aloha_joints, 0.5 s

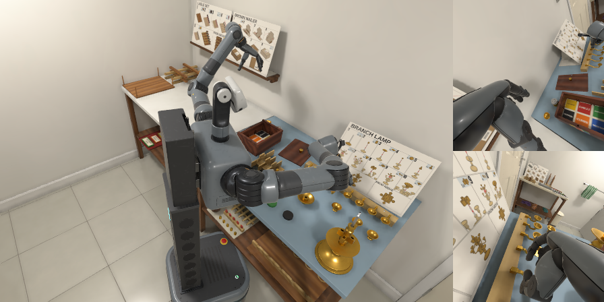R joints 91 32 -98 83 72 -93 158, 661 -82 73, 23 6 -97, 13 -99 -3, 8, tips 18 29 108, 25 63 109, 6 44 75, -13 40 67. L joints 2 88 53 94 97 -107 -4, 399 548 425, 1 0 -100, -98 20 -1, 96, tips 17 13 122, 29 -106 123, 6 -107 125, -18 -107 121. Torso joints 565. Base. Camera -199 -720 966, 28 72 -63, 95 -32 5
[0.029, 1.536, 0.923, 1.646, 1.686, -1.872, -0.066, 1.00, 0.017, 0.013, 0.122, 0.029, -0.106, 0.123, 0.006, -0.107, 0.125, -0.018, -0.107, 0.121, 1.596, 0.552, -1.709, 1.442, 1.254, -1.620, 2.765, 0.08, 0.018, 0.029, 0.108, 0.025, 0.063, 0.109, 0.006, 0.044, 0.075, -0.013, 0.040, 0.067, 0.565, 0.000, 0.000, 0.000]

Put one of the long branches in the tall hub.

[0.033, 1.545, 0.921, 1.638, 1.691, -1.874, -0.065, 1.00, 0.017, 0.013, 0.122, 0.029, -0.106, 0.123, 0.006, -0.107, 0.125, -0.018, -0.107, 0.121, 1.573, 0.471, -1.757, 1.314, 1.255, -1.554, 2.739, 0.08, 0.018, 0.029, 0.108, 0.025, 0.063, 0.109, 0.006, 0.044, 0.074, -0.013, 0.040, 0.066, 0.562, 0.000, 0.000, 0.000]
